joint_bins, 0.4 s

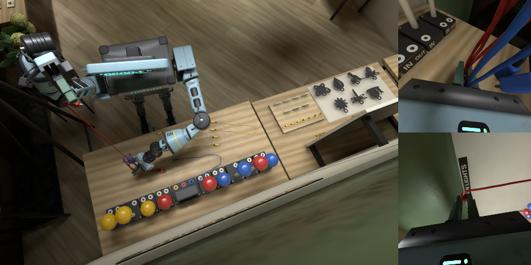R joints 164 16 -45 55 63 -80 107, 498 -146 1678, 92 38 -4, -2 -6 -100, 13. L joints 104 9 -101 86 43 -24 41, 544 -174 880, 37 -76 -53, -90 -44 -1, 6. Torso joints 410. Base. Camera 848 85 2208, -33 13 -94, 24 97 5

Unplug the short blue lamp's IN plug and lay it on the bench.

127 129 128 130 128 128 129 0 134 123 117 124 136 127 131 14 129 128 128 128
